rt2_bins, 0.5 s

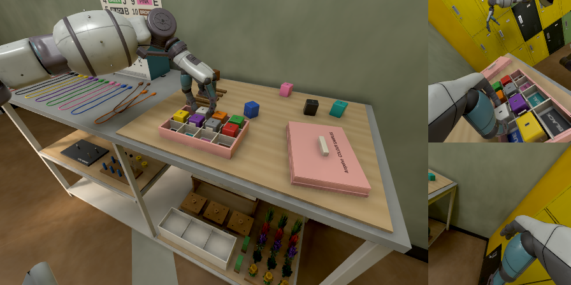R 635 -538 248, 0 0 -100, 100 0 0, 119, tips 21 -14 152, 30 130 154, 6 130 155. L 655 444 70, 4 -11 -99, -25 96 -11, 25, tips 22 -26 153, 23 -87 155, 9 -56 79. Base. Head 40 39. Camera 247 55 379, 59 50 -63, 64 -77 0

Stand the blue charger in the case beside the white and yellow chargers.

0 128 128 128 128 128 128 0 128 128 128 128 128 128 128 128 128 140 120 154 128 131 156 187 128 131 128 127 123 128 128 128 134 128 128 128 128 128
